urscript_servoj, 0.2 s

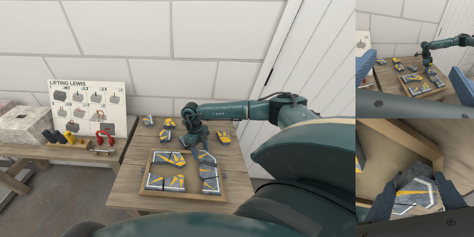R joints 57 57 -81 94 -100 93 26, 363 -332 829, -37 -8 -92, 20 -98 1, 59. L joints 11 38 38 125 -60 86 -26, 344 265 1223, 36 -93 -9, -93 -37 4, 110. Torso joints 440. Base. Head -32 42. Camera 100 -44 1375, 63 -39 -67, -53 -85 0
servoj([0.9957, 0.9958, -1.4128, 1.6458, -1.7391, 1.6235, 0.4578]) # right
rq_move(119) # right
servoj([0.1975, 0.6637, 0.6606, 2.1833, -1.0430, 1.5095, -0.4499]) # left
rq_move(0) # left
set_torso([0.440])
set_base([0.000, 0.000, 0.0000])
set_head([-0.5566, 0.7330])

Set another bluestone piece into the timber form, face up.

servoj([0.9916, 0.9906, -1.4151, 1.6383, -1.7429, 1.6200, 0.4560]) # right
rq_move(142) # right
servoj([0.1968, 0.6631, 0.6618, 2.1832, -1.0425, 1.5103, -0.4504]) # left
set_head([-0.5537, 0.7325])
